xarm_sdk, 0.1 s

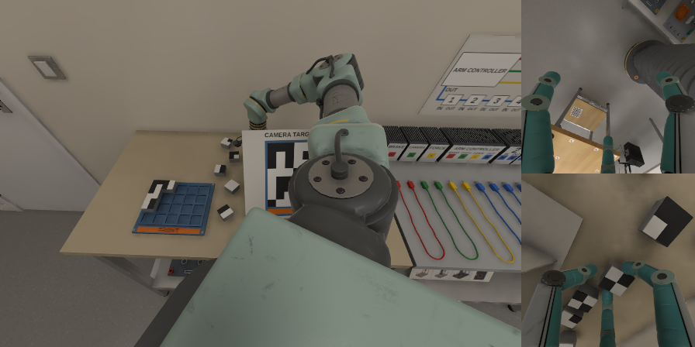R 363 -608 37, 0 0 -100, 54 -84 0, 42, tips 0 -27 146, 27 15 147, -26 14 146. L 354 382 408, 0 0 -100, 0 -100 0, 142, tips 0 82 147, 71 -41 147, -71 -41 147. Base. Head -62 50. Camera 61 -69 670, 30 -56 -77, -88 -48 0
right.set_servo_cartesian([363.2, -607.6, 37.3, -179.9, -0.1, 32.5])
right.set_gripper_position(250)
right.move_thumb(0.0, -26.7, 146.1)
right.move_index(27.4, 14.9, 146.5)
right.move_middle(-25.6, 13.5, 146.4)
left.set_servo_cartesian([354.2, 382.3, 407.7, 180.0, 0.1, 0.0])
left.set_gripper_position(850)
left.move_thumb(0.0, 82.0, 146.6)
left.move_index(71.1, -41.1, 146.5)
left.move_middle(-71.1, -41.0, 146.5)
base.move(0.0, 0.0, 0.0)
head.move(-61.5, 50.1)

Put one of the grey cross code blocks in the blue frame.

right.set_servo_cartesian([363.4, -607.8, 65.1, -179.9, -0.1, 32.5])
right.set_gripper_position(146)
right.move_thumb(0.0, -23.4, 145.3)
right.move_index(21.3, 12.2, 144.6)
right.move_middle(-19.2, 11.2, 144.7)
left.set_servo_cartesian([353.8, 382.3, 407.9, 179.9, 0.1, 0.0])
base.move(0.1, 0.0, 0.0)
